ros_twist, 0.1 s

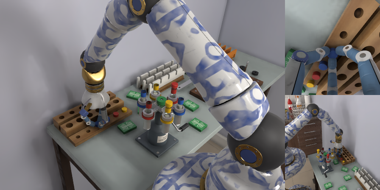R 562 11 33, 0 -1 -100, 100 -1 0, 14, tips 0 -15 146, 14 8 146, -13 7 146. Base. Camera -12 408 653, 55 -60 -58, -71 -70 5

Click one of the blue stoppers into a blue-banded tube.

twist: {linear: {x: 0.000, y: 0.000, z: 0.057}, angular: {x: 0.00, y: 0.00, z: 0.00}}
gripper: {position: 0.000}
thumb: {thumb_x: 0.000, thumb_y: 0.000, thumb_z: 0.000}
index: {index_x: 0.000, index_y: 0.000, index_z: 0.000}
middle: {middle_x: 0.000, middle_y: 0.000, middle_z: 0.000}
cmd_vel: {linear: {x: 0.000, y: 0.000}, angular: {z: 0.00}}
